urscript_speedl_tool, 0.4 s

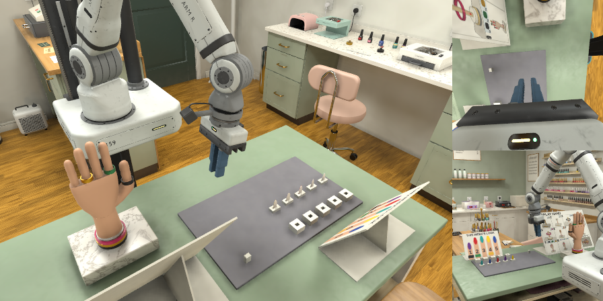R -20 449 555, -14 98 -10, -59 0 81, 13. Base. Camera 1478, 0 58 81, 100 0 0

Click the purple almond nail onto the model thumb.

speedl(in_tool([-0.205, -0.071, 0.074, -0.01, -0.18, 0.01]), a=5)
rq_move(224)
set_base([0.000, 0.000, 0.000])
